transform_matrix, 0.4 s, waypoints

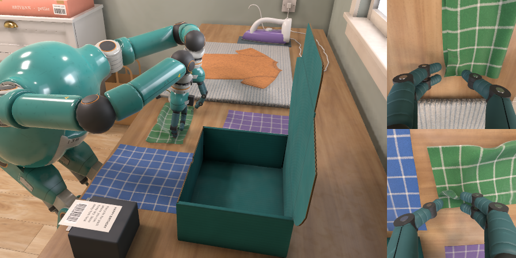R 507 46 798, -11 -1 -99, -24 97 2, 29, tips 0 -23 145, 12 23 146, -12 23 146. L 464 243 797, -6 -3 -100, -97 -24 7, 35, tips 0 26 145, 12 -25 146, -12 -25 146. Base. Camera 953 -783 1382, -36 77 -53, 91 42 0
right matrix: -0.964 -0.242 -0.106 0.507 -0.243 0.970 -0.008 0.046 0.105 0.019 -0.994 0.798; gripper: 0.029; thumb: 0.000 -0.023 0.145; index: 0.012 0.023 0.146; middle: -0.012 0.023 0.146
left matrix: 0.241 -0.969 -0.061 0.464 -0.970 -0.240 -0.028 0.243 0.012 0.066 -0.998 0.797; gripper: 0.035; thumb: 0.000 0.026 0.145; index: 0.012 -0.025 0.146; middle: -0.012 -0.025 0.146
base: 0.000 0.000 0.000

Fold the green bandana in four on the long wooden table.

right matrix: -0.968 -0.245 0.057 0.503 -0.244 0.970 0.019 0.038 -0.060 0.004 -0.998 0.838; gripper: 0.034; thumb: 0.000 -0.027 0.145; index: 0.012 0.025 0.147; middle: -0.012 0.025 0.147
left matrix: 0.249 -0.969 -0.006 0.468 -0.969 -0.249 -0.001 0.248 -0.001 0.006 -1.000 0.837; gripper: 0.034; index: 0.012 -0.026 0.146
